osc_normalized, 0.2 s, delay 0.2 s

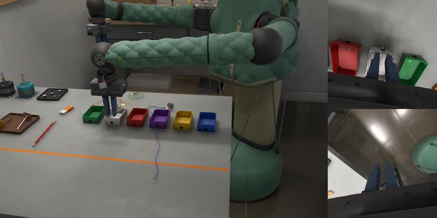R 703 -315 145, 0 0 -100, -98 -18 -1, 12. L 920 128 51, 0 0 -100, 64 -77 0, 13. Camera 1377 1035 569, -54 -71 -46, -78 62 -4

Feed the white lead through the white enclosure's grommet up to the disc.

[0.002, 0.001, -0.001, 0.000, 0.000, 0.000, 0.78, 0.017, 0.016, -0.081, 0.000, 0.000, 0.000, 0.76]
